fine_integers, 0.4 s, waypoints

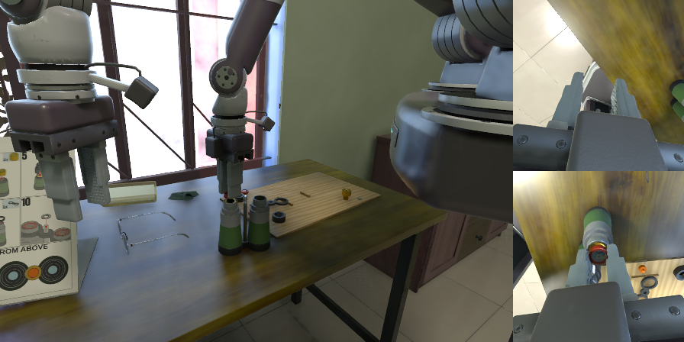R 442 7 145, 0 0 -100, 93 -36 0, 22. L 466 293 226, 0 0 -100, 25 -97 0, 36. Base. Camera 133 481 382, 44 -84 -33, -88 -47 3
44182,715,14466,25853,17834,-87,2167,46572,29315,22565,31110,4028,-27,3614,0,0,0

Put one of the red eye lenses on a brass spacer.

44007,654,13535,25853,17830,-85,28,46590,29318,22555,31122,4005,-44,3614,3,-5,-1
